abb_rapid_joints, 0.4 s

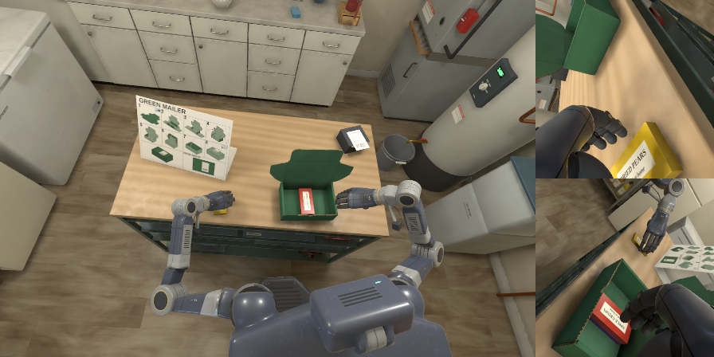R joints 53 76 -47 103 102 -98 -44, 427 -179 1060, 25 0 -97, 1 100 0, 63, tips 15 8 125, 21 85 125, 4 86 125, -12 86 122, -27 85 110. L joints 77 66 -72 87 98 -75 -90, 504 342 906, 45 5 -89, -11 99 0, 83, tips 15 3 124, 21 -96 125, 4 -96 125, -13 -97 122, -28 -97 106. Torso joints 520. Base. Camera 88 239 1972, 45 -10 -89, -4 -100 9
T_ROB_R: MoveAbsJ [53.4,76.1,-47.4,103.1,101.7,-98.0,-44.0], vmax, fine, tool0;
T_ROB_R: g_MoveTo 62.6;
T_ROB_R: Set_thumb [15.4,7.7,124.5];
T_ROB_R: Set_index [21.1,85.0,125.3];
T_ROB_R: Set_middle [4.5,85.6,125.4];
T_ROB_R: Set_ring [-12.4,85.8,121.9];
T_ROB_R: Set_little [-26.7,85.0,110.3];
T_ROB_L: MoveAbsJ [76.8,66.2,-72.5,87.1,97.9,-75.0,-90.0], vmax, fine, tool0;
T_ROB_L: g_MoveTo 83.4;
T_ROB_L: Set_thumb [14.9,2.5,124.4];
T_ROB_L: Set_index [21.2,-95.6,125.5];
T_ROB_L: Set_middle [3.6,-96.2,124.8];
T_ROB_L: Set_ring [-12.5,-96.5,122.0];
T_ROB_L: Set_little [-27.8,-97.4,106.0];
Set_torso [520.4];
Set_base [0.0,0.0,0.0];

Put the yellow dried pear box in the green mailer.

T_ROB_R: g_MoveTo 62.4;
T_ROB_R: Set_thumb [15.4,7.6,124.5];
T_ROB_R: Set_index [21.0,85.2,125.3];
T_ROB_R: Set_middle [4.5,85.8,125.5];
T_ROB_R: Set_ring [-12.4,86.0,121.9];
T_ROB_R: Set_little [-27.3,88.8,108.9];
T_ROB_L: MoveAbsJ [77.1,65.5,-73.5,87.0,97.5,-74.1,-90.7], vmax, fine, tool0;
T_ROB_L: g_MoveTo 81.6;
T_ROB_L: Set_thumb [14.9,0.5,124.4];
T_ROB_L: Set_index [21.1,-93.7,125.5];
T_ROB_L: Set_middle [3.6,-93.8,124.8];
T_ROB_L: Set_ring [-12.5,-95.1,122.0];
T_ROB_L: Set_little [-27.8,-96.0,106.9];
Set_base [0.0,-0.2,0.0];
